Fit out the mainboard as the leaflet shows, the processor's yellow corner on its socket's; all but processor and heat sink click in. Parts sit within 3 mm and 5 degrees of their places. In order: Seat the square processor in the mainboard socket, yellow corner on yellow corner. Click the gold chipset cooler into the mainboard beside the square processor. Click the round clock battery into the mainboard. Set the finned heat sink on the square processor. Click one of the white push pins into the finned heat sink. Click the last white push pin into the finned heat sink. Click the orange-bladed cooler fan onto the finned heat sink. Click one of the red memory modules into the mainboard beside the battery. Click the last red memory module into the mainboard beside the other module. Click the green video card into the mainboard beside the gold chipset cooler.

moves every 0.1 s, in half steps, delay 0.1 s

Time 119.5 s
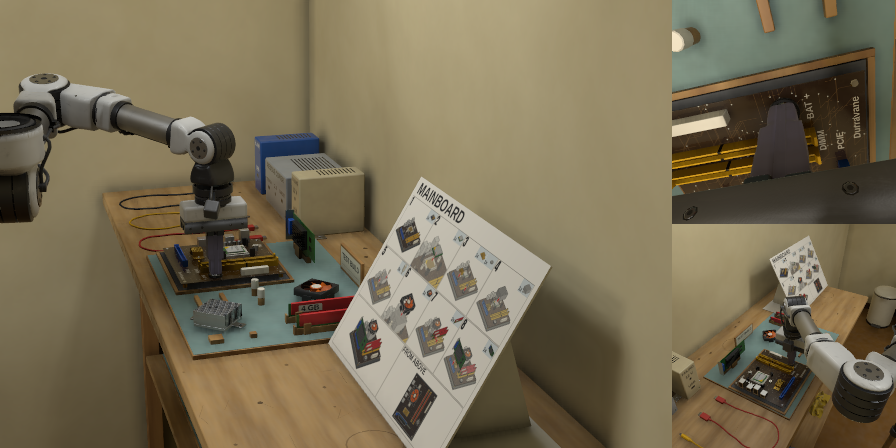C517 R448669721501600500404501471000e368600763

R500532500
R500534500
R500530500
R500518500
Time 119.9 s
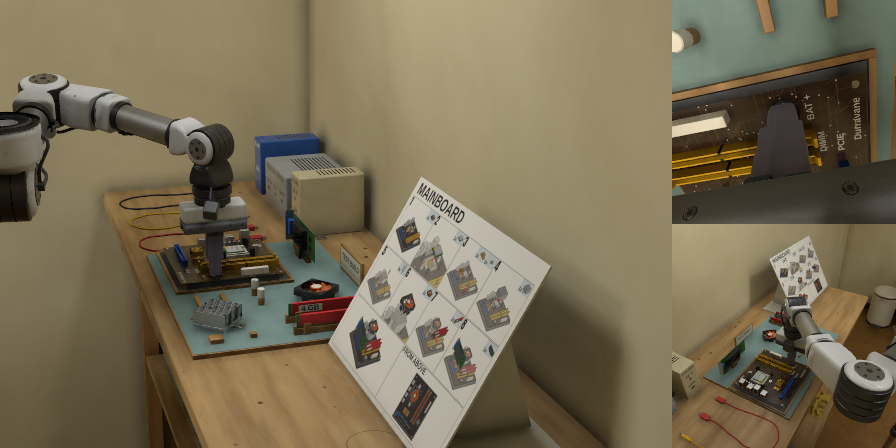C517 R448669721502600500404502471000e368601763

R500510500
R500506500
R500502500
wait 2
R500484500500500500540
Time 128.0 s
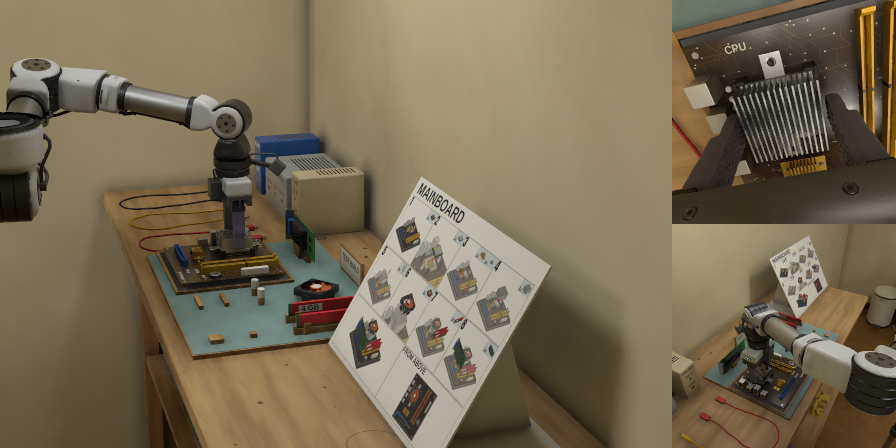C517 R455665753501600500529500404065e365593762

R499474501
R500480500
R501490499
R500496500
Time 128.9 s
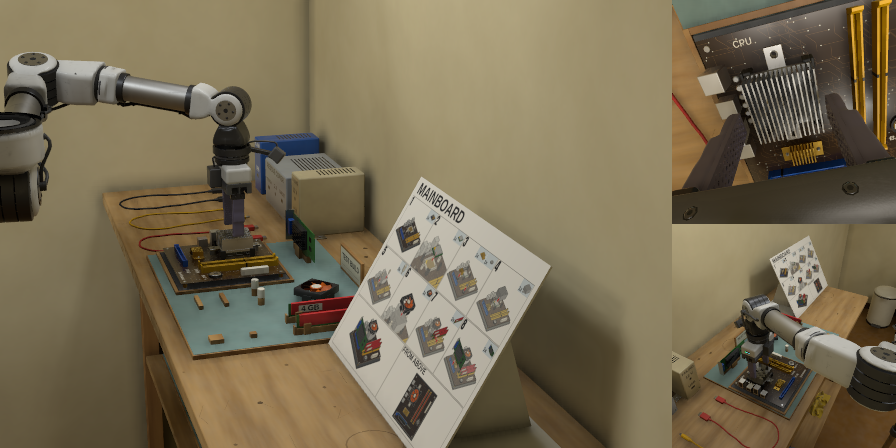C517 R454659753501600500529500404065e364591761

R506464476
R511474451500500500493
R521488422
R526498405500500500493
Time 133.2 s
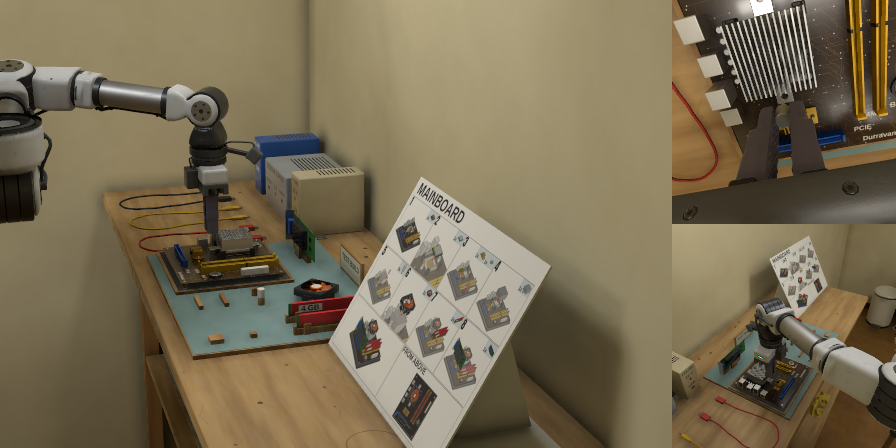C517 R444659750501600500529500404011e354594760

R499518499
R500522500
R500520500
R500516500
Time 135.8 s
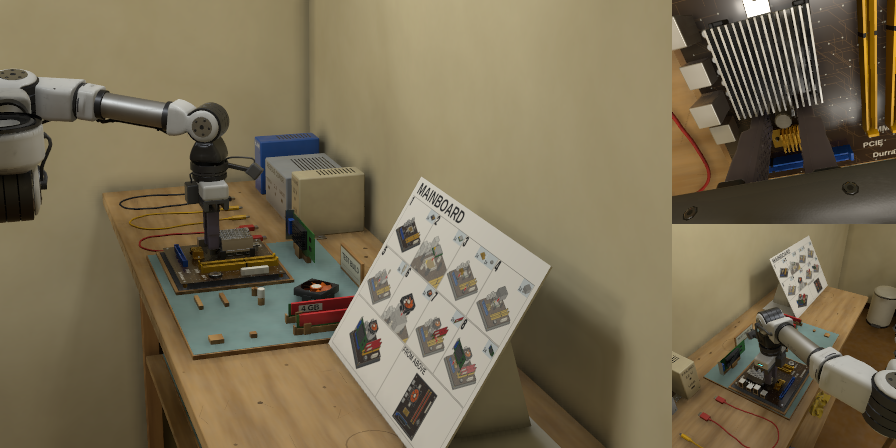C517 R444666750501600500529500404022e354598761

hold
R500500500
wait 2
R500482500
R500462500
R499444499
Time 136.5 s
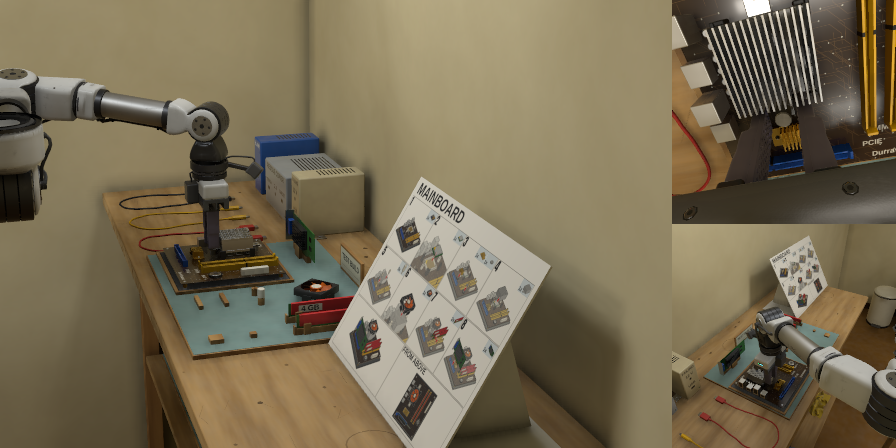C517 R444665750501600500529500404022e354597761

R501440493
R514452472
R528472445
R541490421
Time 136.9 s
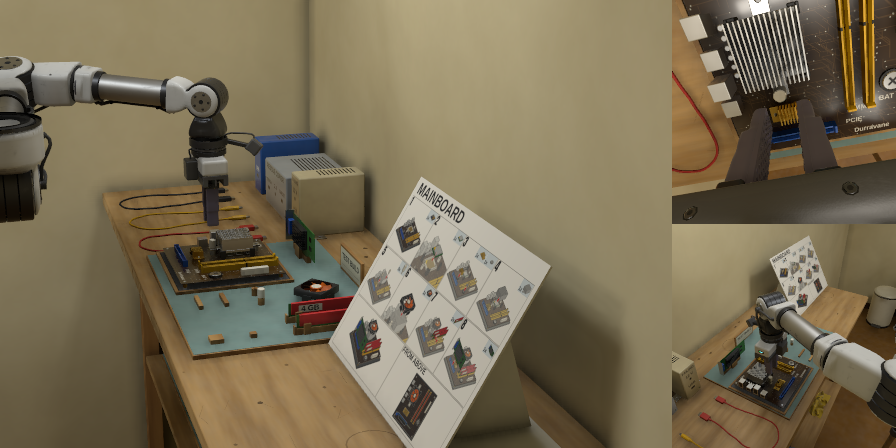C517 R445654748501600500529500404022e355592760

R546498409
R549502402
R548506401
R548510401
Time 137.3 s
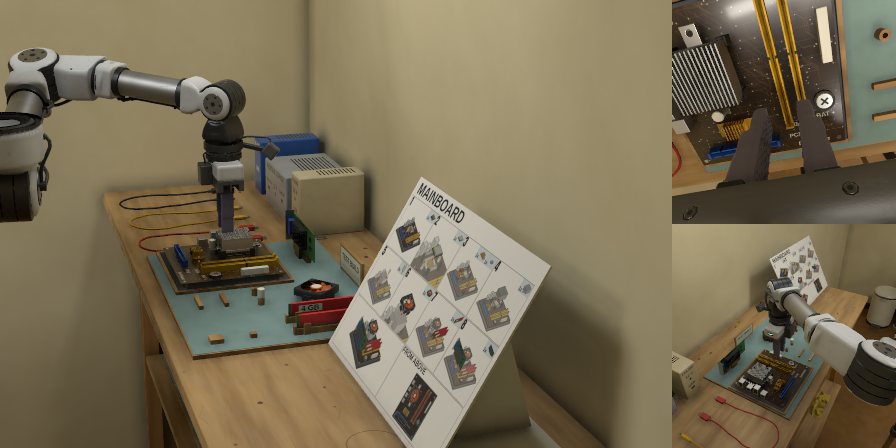C517 R454653731501600500529500404022e368588760

R549514402
R551518403
R548524406
R539532423
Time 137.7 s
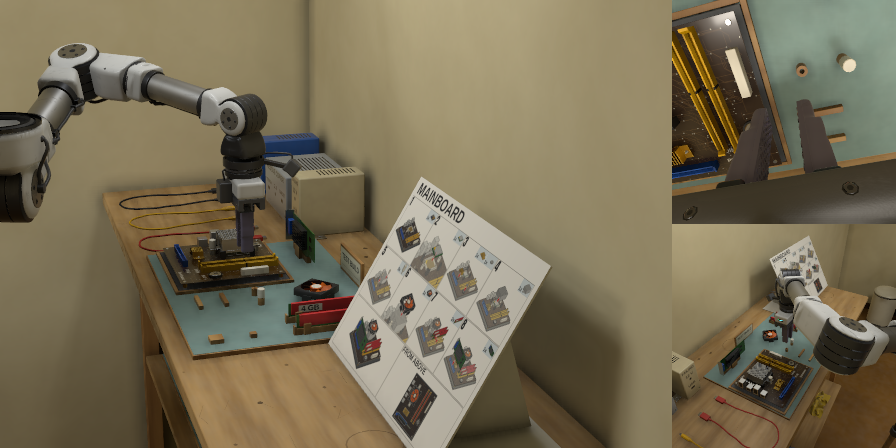C517 R464655710500600500529500404022e387586758

R529540440
R516548466e542528495
R506550487
R500546500
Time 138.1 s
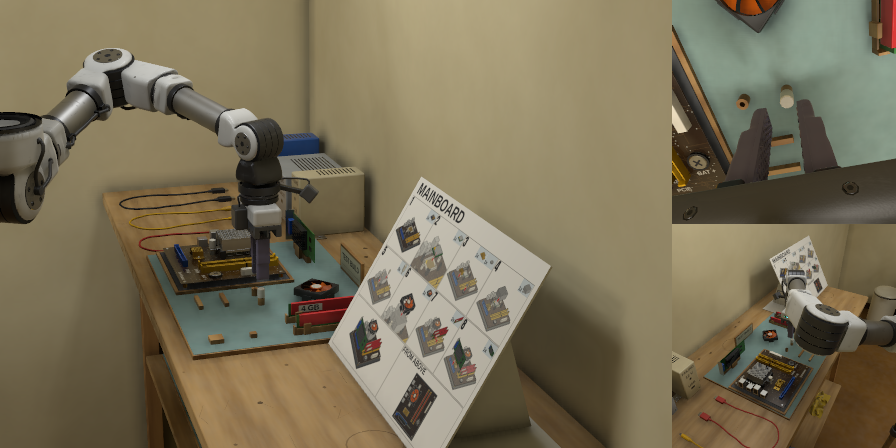C517 R470663698500600500529500404022e401589755

R500534503
R500520500
hold
hold
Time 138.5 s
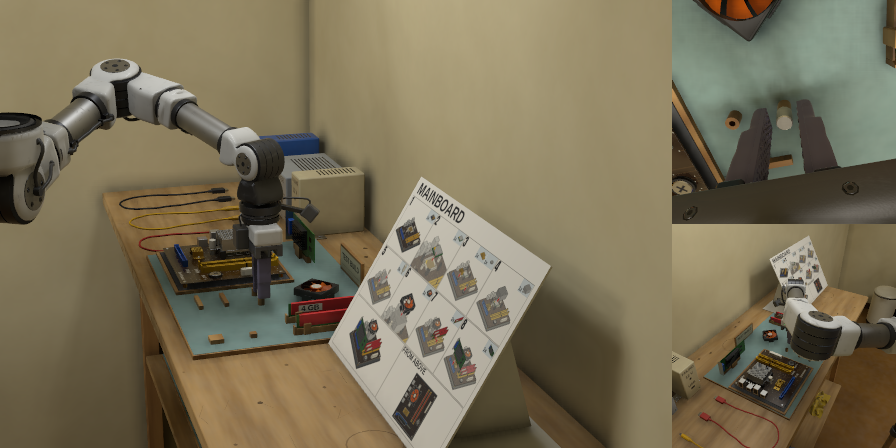C517 R470670698500600500529499404022e402593756

hold
R500500500500500500478
hold
hold
hold
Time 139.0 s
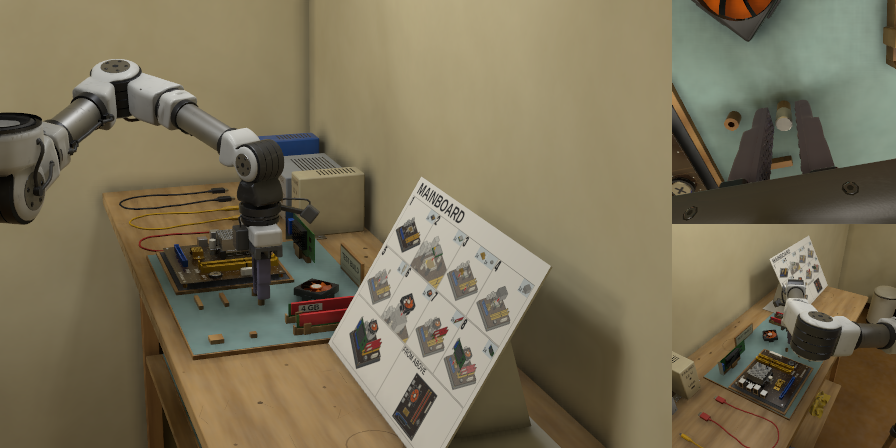C517 R470670697501600500529499404013e402593756

hold
hold
R500488500
R500470500
R498452517
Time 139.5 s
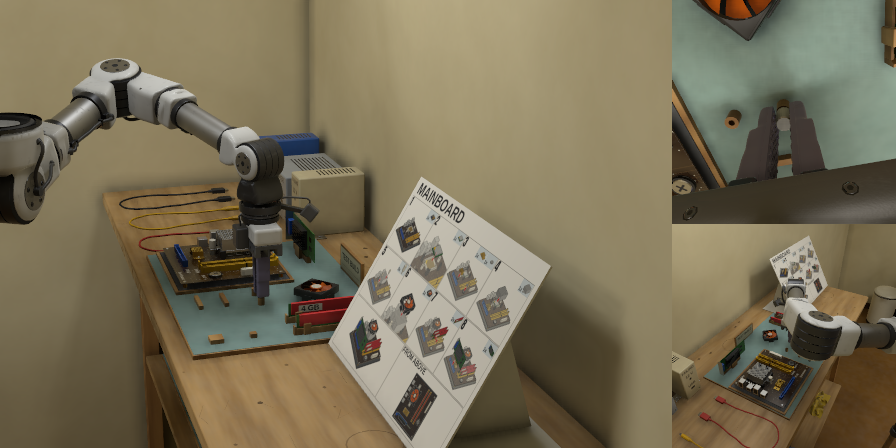C517 R470670697501600499529499404011e402593756

R496448547
R492452578
R489460600
R488470610
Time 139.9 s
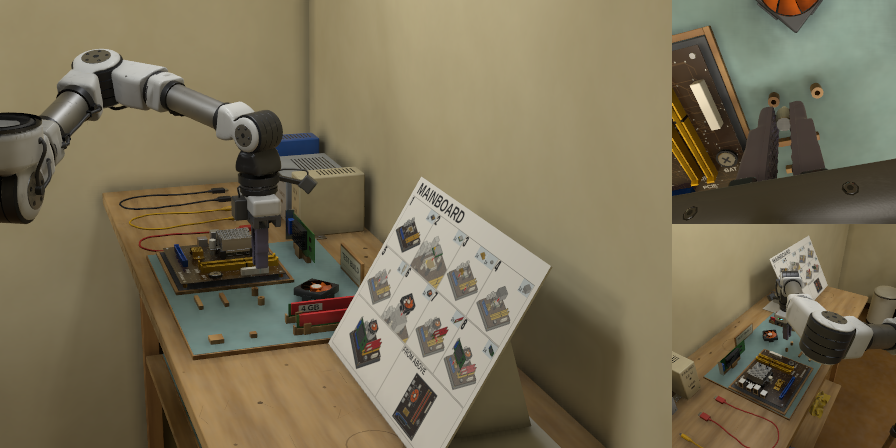C517 R469660706501600500529499404011e395589757

R488478615
R488486615
R489490618
R489498618
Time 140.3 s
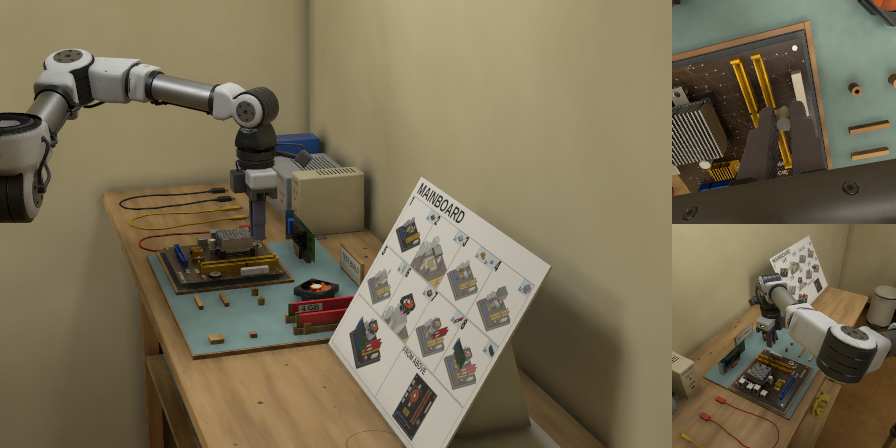C517 R467655729501600499529499404011e381589760

R488506615
R490516596
R494526567
R497526537
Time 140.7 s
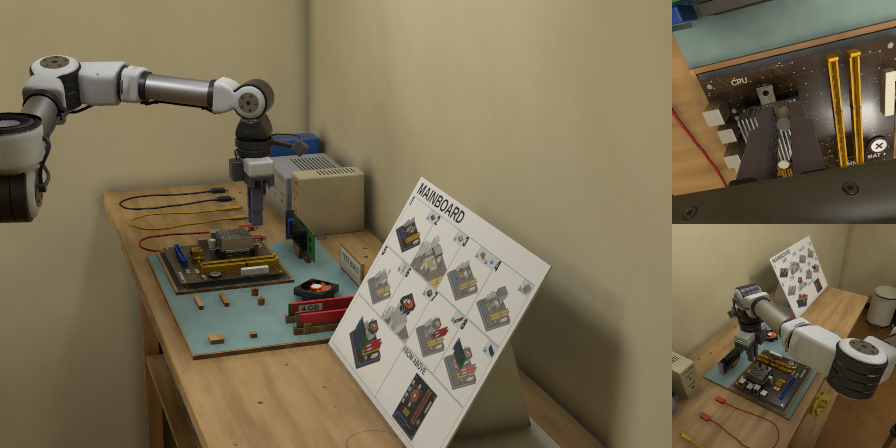C517 R465656753501600500529499404011e374592761

hold
hold
hold
hold
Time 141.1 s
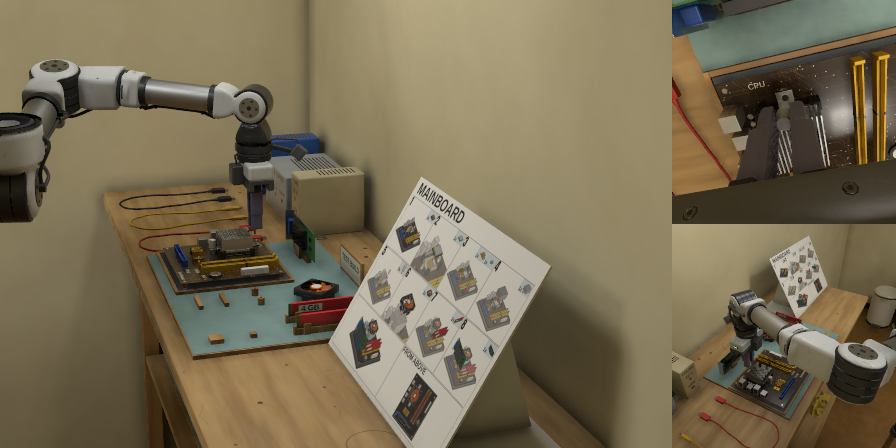C517 R464659756501600500529500404011e373594762

R501510499
R501518499
R501522499
R500520500
R500516500
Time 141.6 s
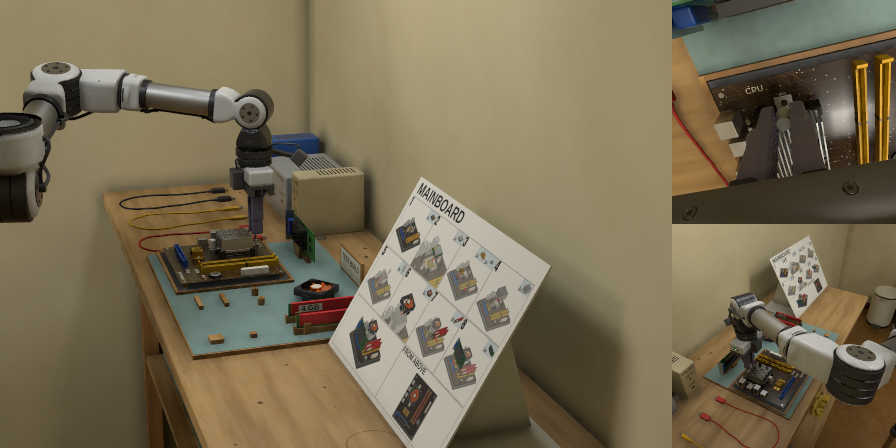C517 R465661756501600500529500404011e374595762

R500516500
R500516500
R500520500
R503524500
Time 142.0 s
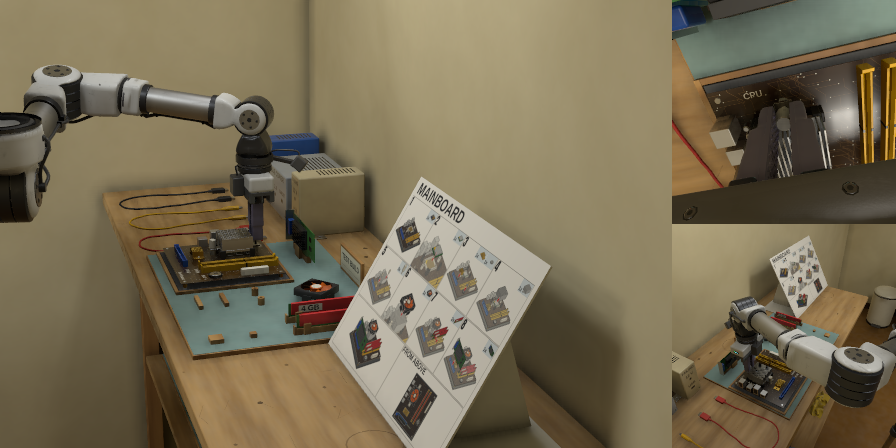C517 R464665756501600500529500404011e374597763

R501528499
R503534500
R503536500
R503532500
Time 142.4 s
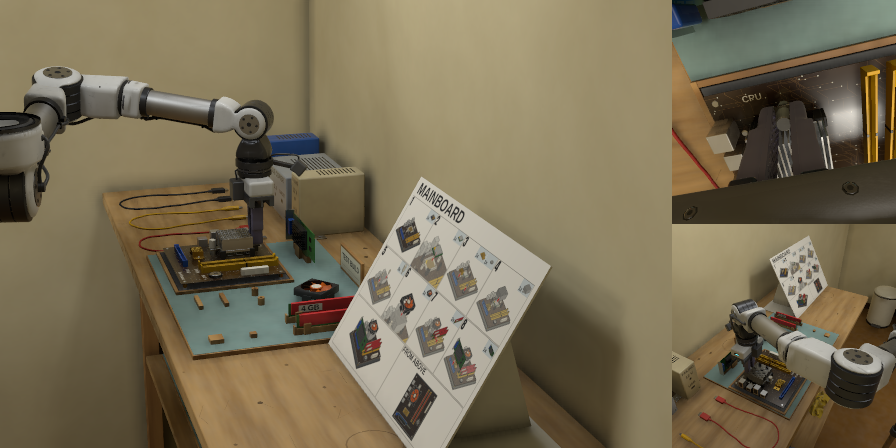C517 R464666756501600501529500404011e374597763

hold
hold
R500520500
R500510500
R500502500
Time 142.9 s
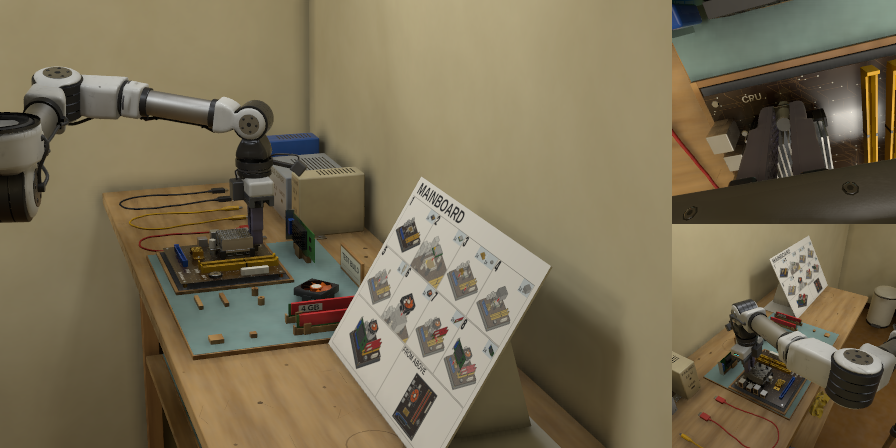C517 R464666756501600500529500404011e374598763

R500496500
hold
hold
R500494500500500500511
hold
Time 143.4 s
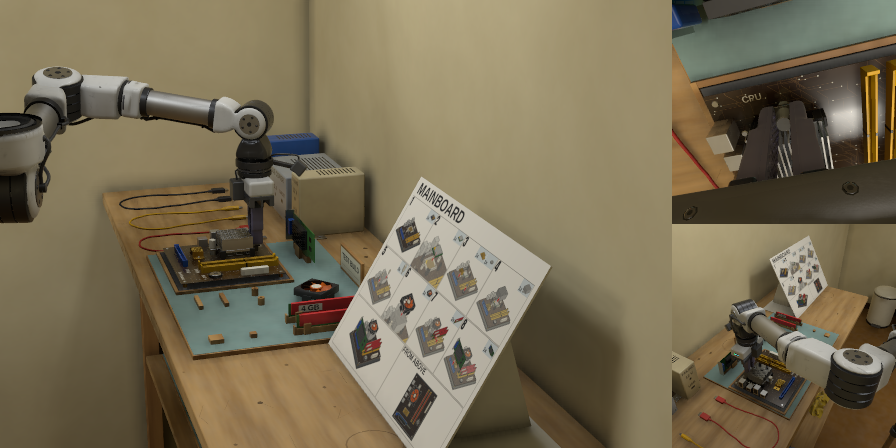C517 R464666756501600500529500404011e374597763

hold
hold
R500502500
hold
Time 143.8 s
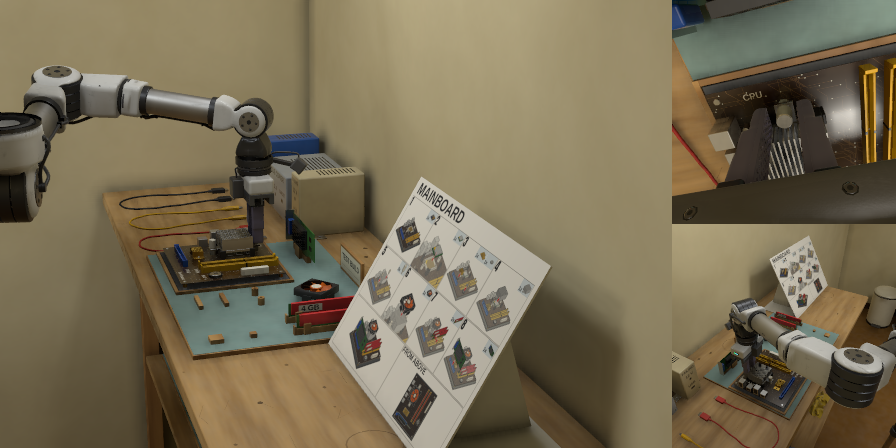C517 R464666756501600500529500404022e374597763

hold
hold
R500484500500500500540
R501466499500502500540
R505458488500506500540
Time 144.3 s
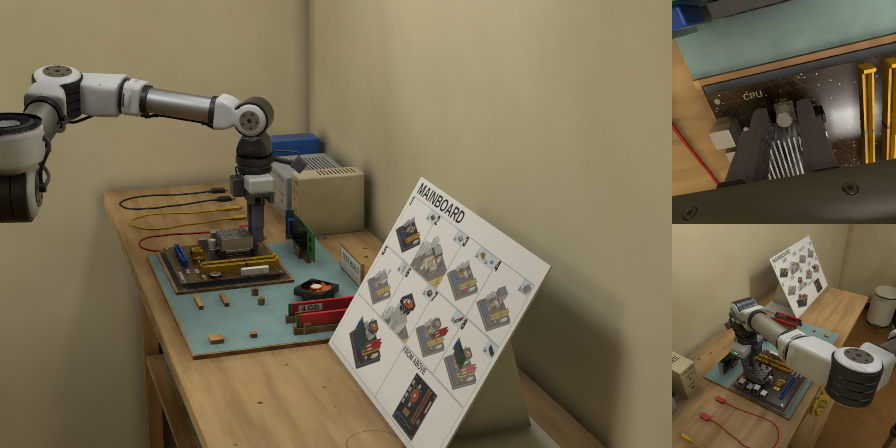C517 R464665756501600500529500404022e374597763

R514464475500512500536
R528478450500524500500
R541490430500536500500e548504497
R550500416500544500500
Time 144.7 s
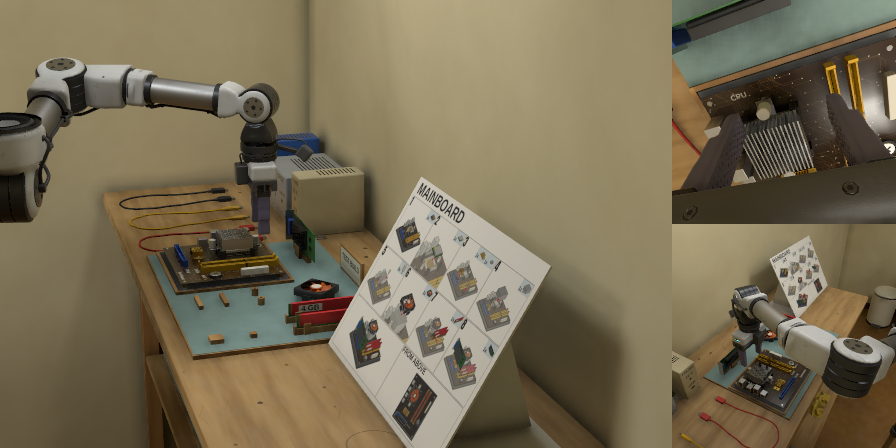C517 R467658751501600500521500402067e377593762

R553506410500546500500
R554510409500546500500
R553514408500546500500
R554520409500546500500
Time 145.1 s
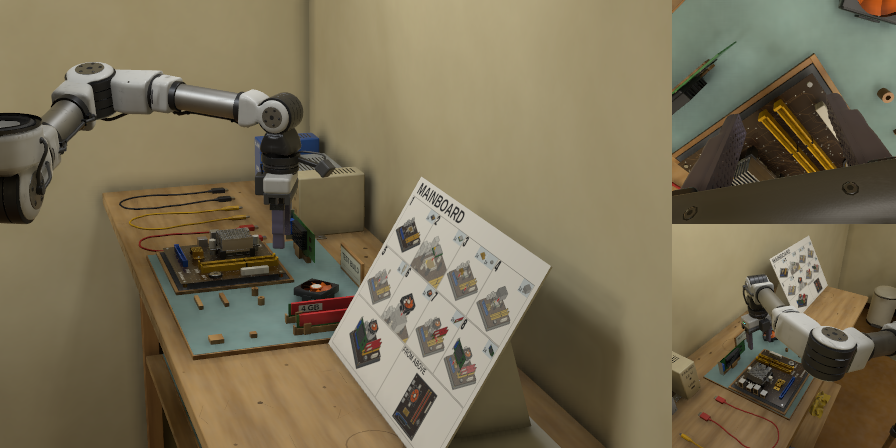C517 R478658733501600500489500401067e390595760

R553524410500546500500
R550526416499544499500
R544526424499538499500
R533526441500530500500
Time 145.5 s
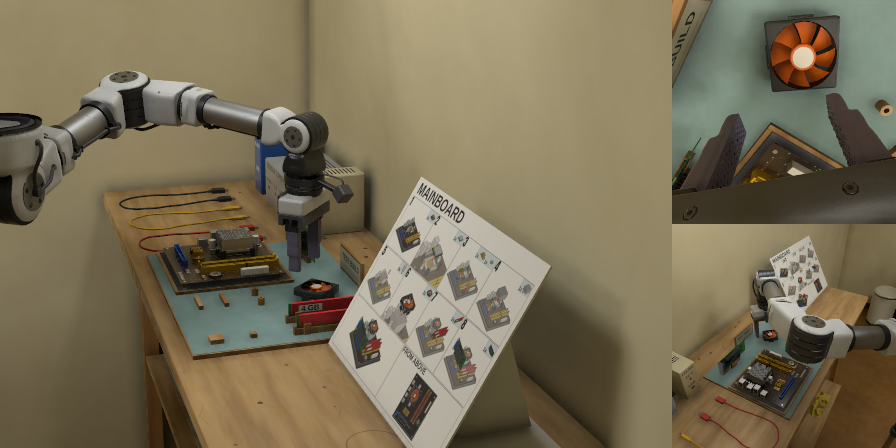C517 R488663715500600500458500409067e407598755

R523520462500520500500
R512512481
hold
hold
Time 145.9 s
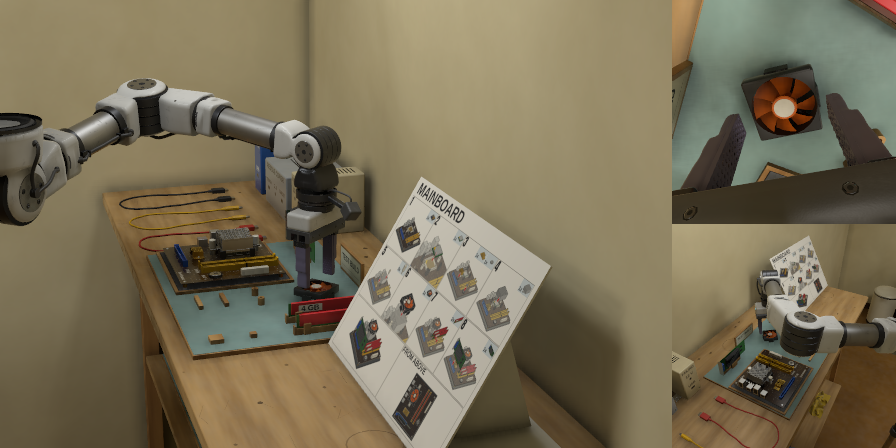C517 R493667706500600500445500417067e415601752

hold
R501508501
R500514500
R500518500
R500516500
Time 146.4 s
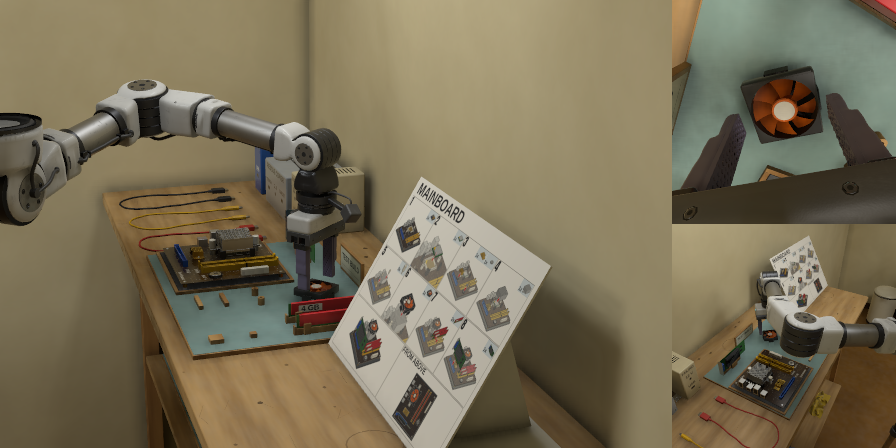C517 R493668706501600500445500417067e415601752

R500514500
R500510500
hold
hold
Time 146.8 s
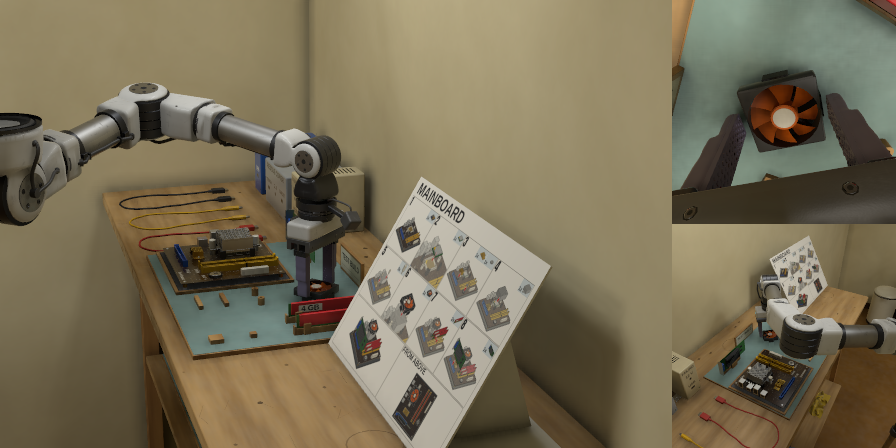C517 R493671706501600500445500417067e415603752

hold
R500500500500500500460
R500500500500500500460
R500500500500500500460
hold
R500500500500500500460
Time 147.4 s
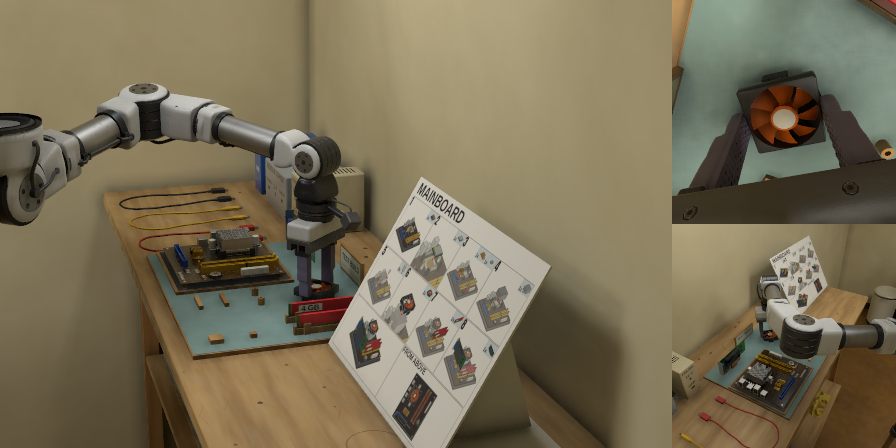C517 R493671706501600500445500417058e415603752

R500500500500500500490
R497490503500502500490
R495472506500504500490
R482454524500510500500
R460448548500520500500
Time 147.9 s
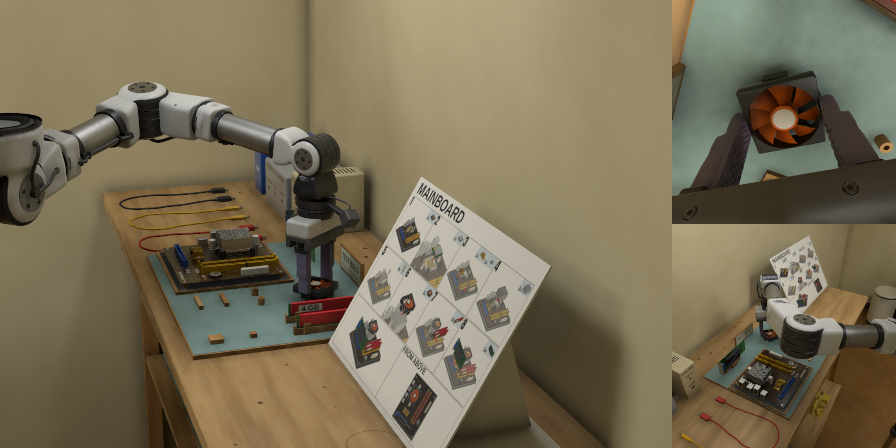C517 R493670707501600500444500417057e414602752

R443450570500528500500
R432458579500534500500
R430468585500536500500
R426476587500536503500
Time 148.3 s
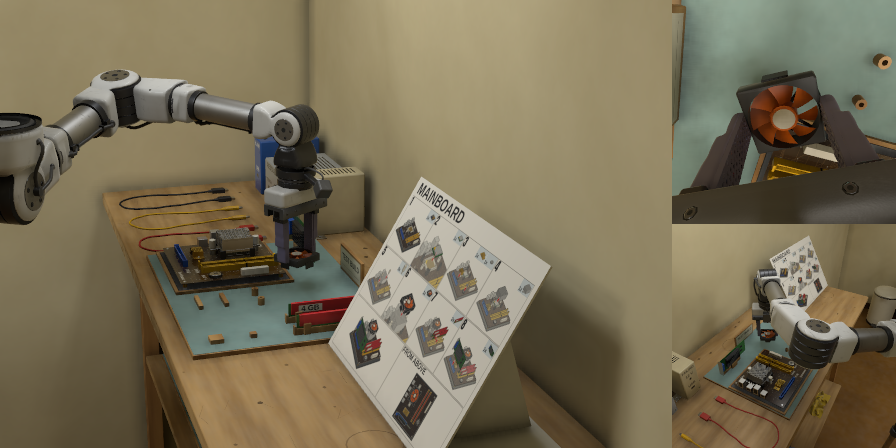C517 R483659719501600500430501429057e400597758

R426480587500536503500
R426484589500538500500
R427490588500538500500
R430496585500536500500
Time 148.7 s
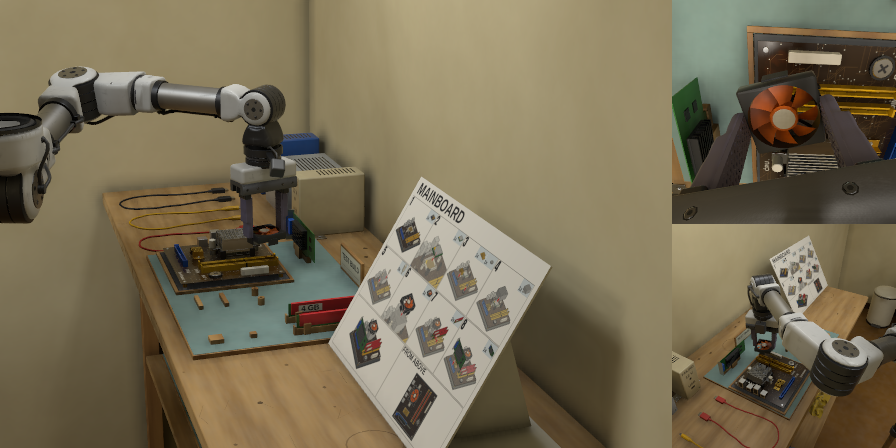C517 R468655737501600500414501449057e380597762

R440504570501530501500
R456514552501522501500
R475514531501514501500
hold
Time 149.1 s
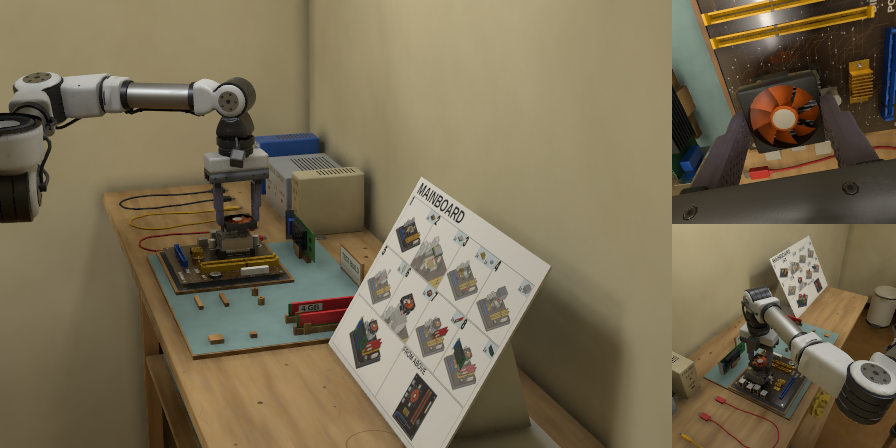C517 R456655752501600500405501468057e365600763

R499502501500502500500
hold
hold
R500502500
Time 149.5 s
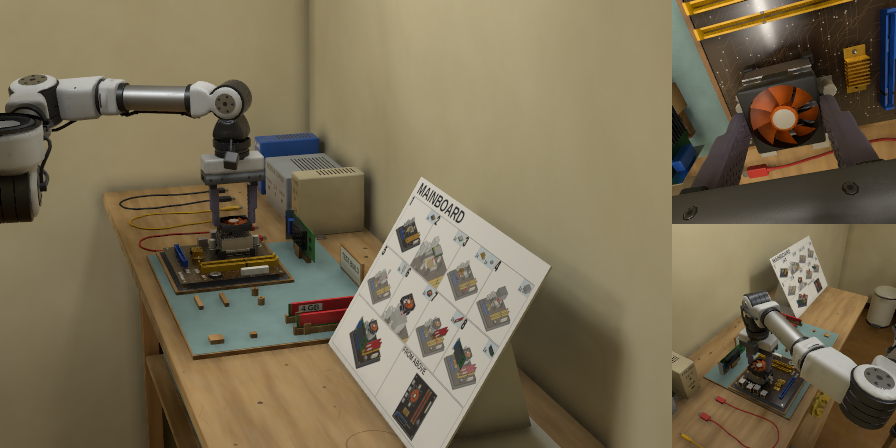C517 R455656753501600500404501471057e364601763

R500506500
R500508500
R500508500
R500508500
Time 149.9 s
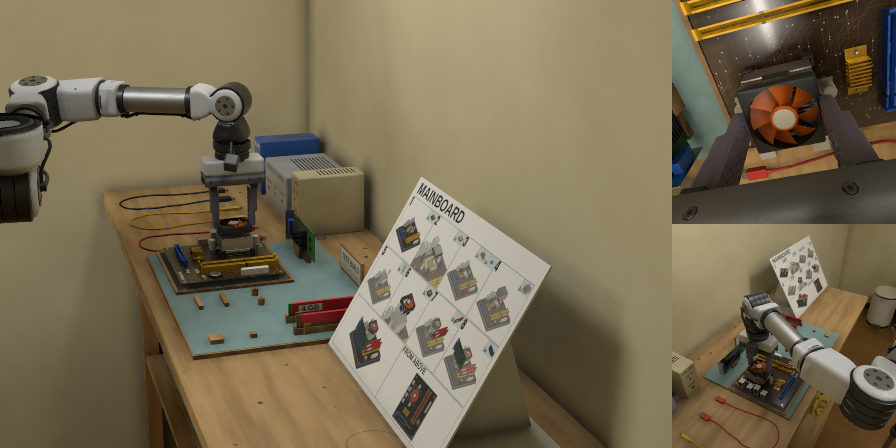C517 R455658753501600500404501471057e364601763

R501510499
R500514500
R500518500
R500518500
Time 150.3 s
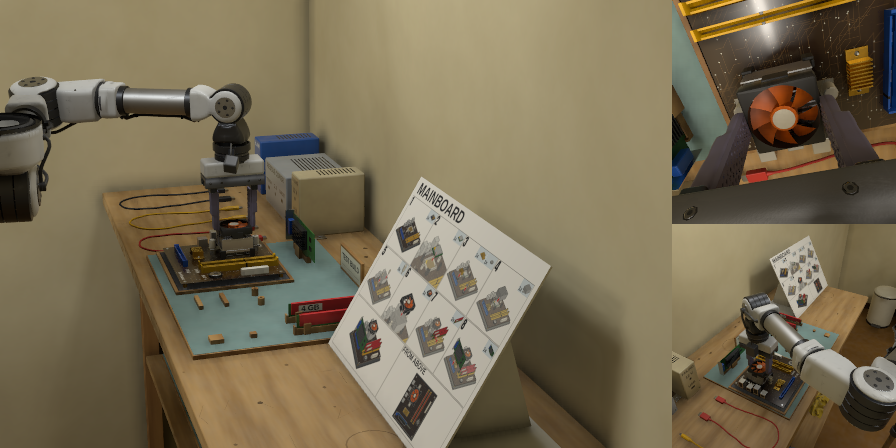C517 R455658753501600499404501471057e364602763

hold
hold
R501506499
R501500496
R502498494
